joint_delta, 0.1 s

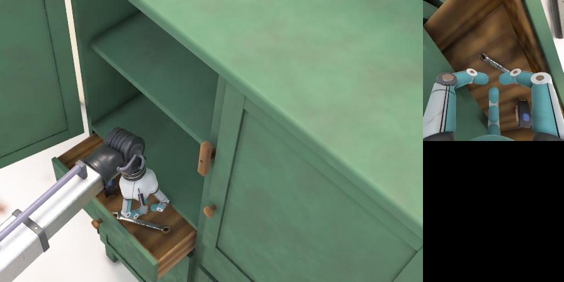R joints 76 151 151 -13 -87 -112, 181 -744 820, -21 -10 -97, 78 58 -23, 22, tips 0 -19 133, 17 10 132, -16 10 132. Torso joints 580. Camera -446 -317 2176, 42 -41 -81, -62 -78 8

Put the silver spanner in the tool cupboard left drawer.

R502500500507499498500t500500500i500500500m500500500 T528
